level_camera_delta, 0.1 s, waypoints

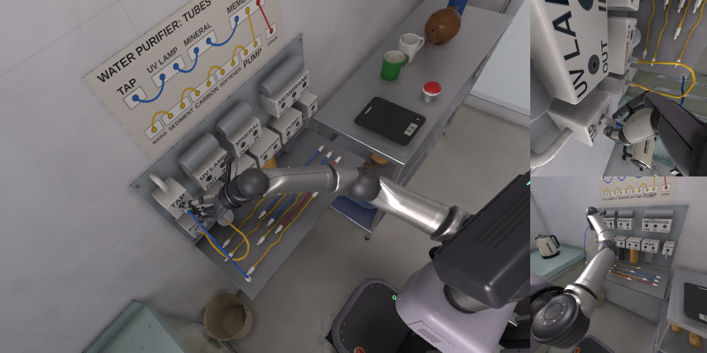R -291 647 314, -99 -6 -10, -6 100 -7, 7, tips 13 26 105, 13 54 105, 5 37 62, -9 34 56. Base. Camera 1786, -13 85 51, 99 15 0

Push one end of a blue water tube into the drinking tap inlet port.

R500500500500500500494t500505500i500495500m500500499r500500500 B500500500
